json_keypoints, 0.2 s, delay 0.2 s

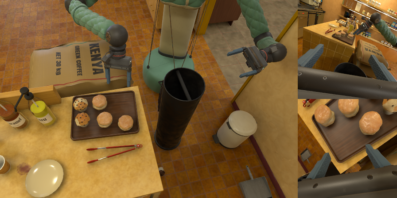R 906 -157 991, 44 10 -89, 3 -99 -10, 85. L 710 340 1057, 54 -84 -7, -83 -55 14, 110. Camera 1423 85 1744, -52 -10 -85, -25 97 4
{"right": {"points": [853.3, -169.8, 1097.5, 904.7, -105.2, 995.9, 908.0, -209.7, 985.4]}, "left": {"points": [644.5, 440.3, 1065.6, 655.8, 304.3, 1066.1, 763.2, 375.3, 1048.0]}}

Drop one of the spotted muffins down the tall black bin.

{"right": {"points": [900.9, -249.3, 1109.2, 962.0, -188.9, 1010.3, 950.4, -292.3, 995.8]}, "left": {"points": [644.4, 440.5, 1065.6, 655.7, 304.5, 1066.0, 763.1, 375.5, 1048.1]}}
